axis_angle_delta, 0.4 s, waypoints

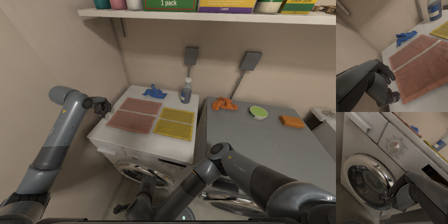R 251 106 703, -1 0 -100, 99 -10 -1, 0, tips 17 38 124, 24 55 124, 6 55 125, -13 56 121. L 565 351 945, 0 0 -100, -99 15 0, 31, tips 17 -23 123, 26 -71 125, 6 -70 124, -15 -71 121. Base. Head 0 46. Camera 131 0 1400, 70 0 -72, 0 -100 0

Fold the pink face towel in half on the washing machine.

right position: 4.1 0.2 15.5; rotation: 0.10 0.99 0.02 14.9; gripper: 0.1; thumb: 0.0 -0.1 0.0; index: 0.0 0.0 0.0; middle: 0.0 0.0 0.0; ring: 0.0 0.1 0.0
left position: 0.1 0.0 -0.1; gripper: 3.1; thumb: 0.0 0.0 0.0; index: 0.0 0.0 0.0; middle: 0.0 -0.1 0.0; ring: 0.0 0.0 0.0
base: 0.0 0.0 0.0
